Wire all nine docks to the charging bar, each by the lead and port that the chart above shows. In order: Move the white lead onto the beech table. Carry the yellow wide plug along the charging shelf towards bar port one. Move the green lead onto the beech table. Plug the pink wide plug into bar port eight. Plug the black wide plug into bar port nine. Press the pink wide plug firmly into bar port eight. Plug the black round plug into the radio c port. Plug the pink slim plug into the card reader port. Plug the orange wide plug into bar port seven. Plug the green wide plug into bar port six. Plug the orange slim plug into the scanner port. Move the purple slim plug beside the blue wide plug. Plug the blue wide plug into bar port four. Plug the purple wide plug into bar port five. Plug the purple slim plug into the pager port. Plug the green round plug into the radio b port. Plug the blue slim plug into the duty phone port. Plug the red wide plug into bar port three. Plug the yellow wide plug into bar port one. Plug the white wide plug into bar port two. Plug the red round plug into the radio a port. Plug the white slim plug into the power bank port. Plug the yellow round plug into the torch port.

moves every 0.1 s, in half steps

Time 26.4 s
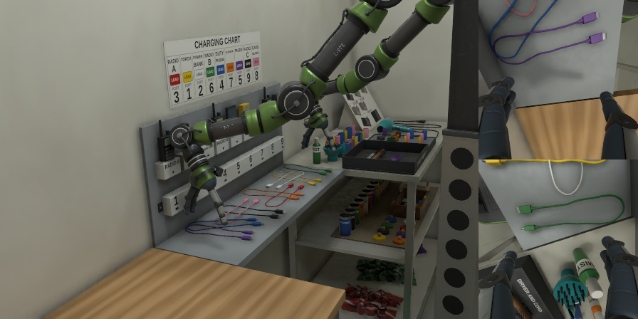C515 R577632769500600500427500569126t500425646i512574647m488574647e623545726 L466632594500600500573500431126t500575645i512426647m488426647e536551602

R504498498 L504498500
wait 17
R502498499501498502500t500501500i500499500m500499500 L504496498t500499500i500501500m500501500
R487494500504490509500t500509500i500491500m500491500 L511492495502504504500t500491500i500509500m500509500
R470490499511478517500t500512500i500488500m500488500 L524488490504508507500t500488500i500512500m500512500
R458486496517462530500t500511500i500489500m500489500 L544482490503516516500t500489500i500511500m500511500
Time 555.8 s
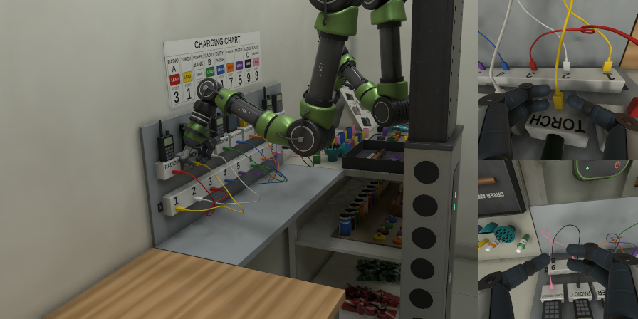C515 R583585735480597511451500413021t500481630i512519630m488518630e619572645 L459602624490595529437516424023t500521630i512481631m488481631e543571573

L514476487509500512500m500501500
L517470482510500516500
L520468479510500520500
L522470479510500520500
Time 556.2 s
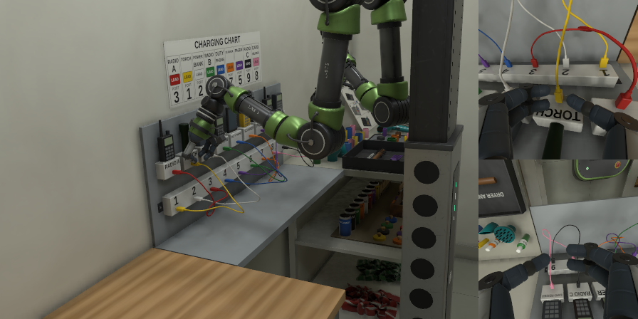C515 R583585735480597511451500413021t500481630i512519630m488518630e619572645 L462597622481592534435514425022t500520630i512481631m488482631e549572568

L518480486
hold
L504496497
hold
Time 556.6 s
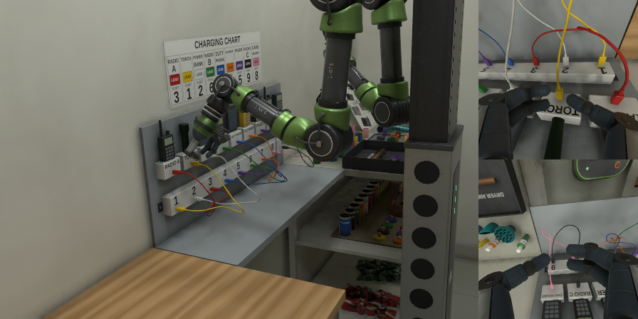C515 R583585735480597511451500413021t500481630i512519630m488518630e619572645 L463595620477590536434513426022t500520630i512481631m488482631e553572565

hold
hold
hold
R495496497 L504490491
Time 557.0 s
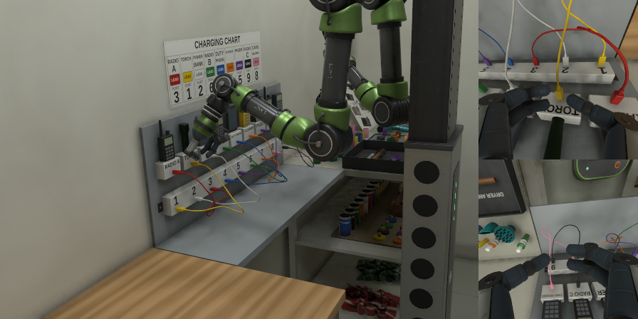C515 R583585735480597511451500413021t500481630i512519630m488518630e619572645 L463595620477590536434513426022t500520630i512481631m488482631e553572565

R485492499 L506480482
R467486499 L509466463498498502500
R451482500496500503500 L510456443496494503500
R433478500493500506500 L511452414495488505500
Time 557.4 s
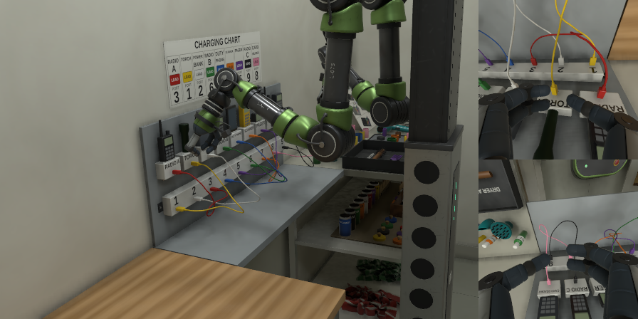C515 R577583735480597511451499413021t500481630i512519630m488518630e618572648 L464589614475590535436512424022t500520630i512481631m488482631e554573564

R420476500488500511500 L510452390493484506500
R412474500482500514500 L508460374491482506500
R409474503479502519500 L507468366489480506500
R407478505479502519500 L504478362489482506500
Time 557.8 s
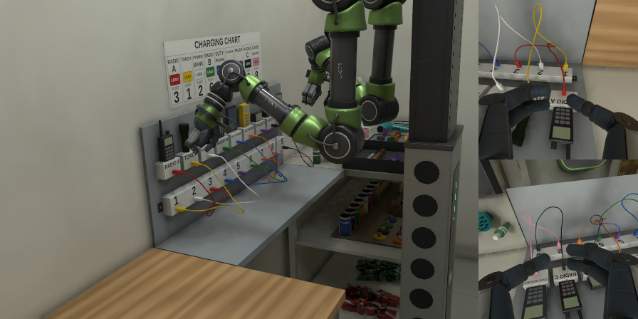C515 R562579735472596501451487414021t500481630i512519630m488518630e611573660 L465583593469591528444506418022t500520630i512481631m488482631e560573560

R407480507479500519500 L501486361491484506500
R407484505484500513500 L501494361493488504500
R409486507488500511500 L499498361493490504500
R419490505 L499502361
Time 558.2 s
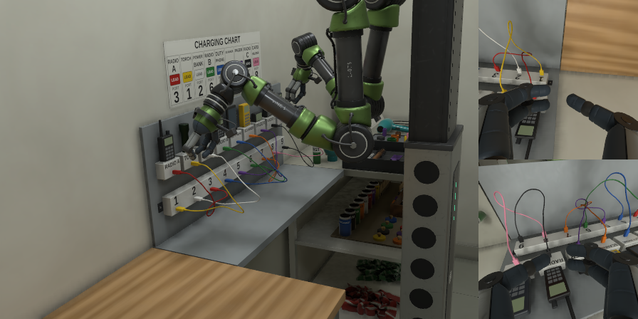C515 R545576737465593493452475416021t500481630i512519630m488518630e602571671 L465581569465591522449501414022t500520630i512481631m488482631e567572559

R433492504 L500506365
R451496502 L500508382
R467498501 L500510402
R482498502 L501510426
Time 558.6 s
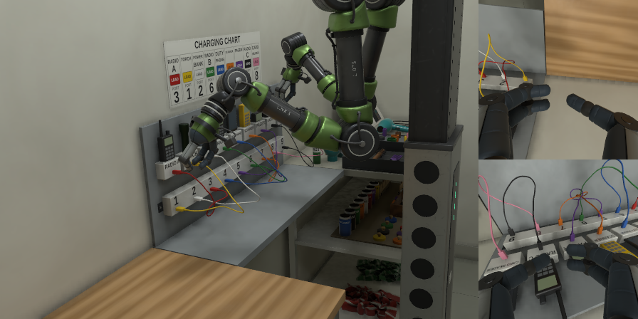C515 R537576737464593492452474416021t500481630i512519630m488518630e596570675 L465583551465591521450501413022t500520630i512481631m488482631e569572562

L501506449
L502502471
hold
L503500495
